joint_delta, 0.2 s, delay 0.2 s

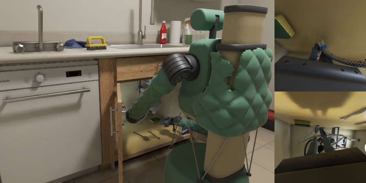R joints -14 10 -18 108 -14 -25 4, 639 -126 93, 91 18 -38, -29 92 -27, 20. L joints 41 9 -56 60 41 -52 16, 904 -60 35, 35 -33 -88, 42 89 -17, 15. Torso joints 283. Base. Camera -742 990 906, 82 -50 -28, -52 -85 1

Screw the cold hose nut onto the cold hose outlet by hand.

R500500500501500500500500 L512489440514320451593493 B500500501
